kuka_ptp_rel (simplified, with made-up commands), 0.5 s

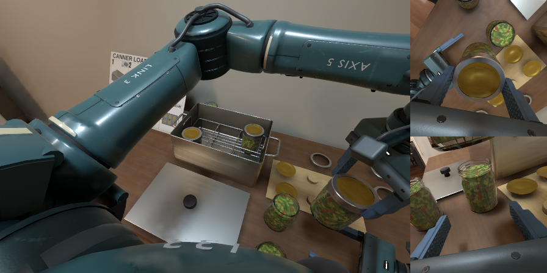R joints 25 61 -59 107 -37 39 -101, 363 -113 57, 9 96 -26, 100 -10 0, 88. L joints 104 0 -89 89 -76 92 -143, 376 -90 243, 1 0 -100, 79 61 0, 71. Torso joints 407. Base. Head 33 43. Camera 98 45 520, 61 40 -68, 55 -83 0

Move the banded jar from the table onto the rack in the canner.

R: PTP_REL {A1 -0.07, A2 0.05, A3 0.05, A4 0.02, A5 0.07, A6 0.02, A7 -0.10}
L: PTP_REL {A1 1.08, A2 17.15, A3 -3.14, A4 3.88, A5 0.39, A6 0.28, A7 19.80}
L: GRIP(61.2)
